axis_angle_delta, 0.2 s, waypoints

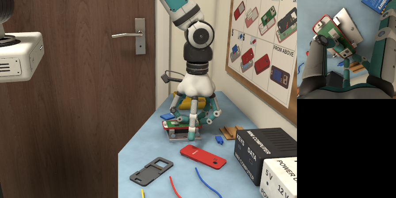R 595 -123 33, 0 0 -100, 99 -12 0, 33, tips 0 -25 133, 110 -36 132, 14 20 132, -14 20 133, -107 -35 135. Camera 301 -857 400, 20 91 -35, 98 -21 -1

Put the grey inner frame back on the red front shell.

position: -1.8 -1.9 2.3; rotation: -0.01 0.01 1.00 5.9; gripper: 5.1; thumb: 0.0 -0.9 0.2; index: 0.4 -0.1 -0.4; middle: 0.5 0.7 0.1; ring: -0.5 0.7 0.1; little: -0.3 -0.1 -0.3
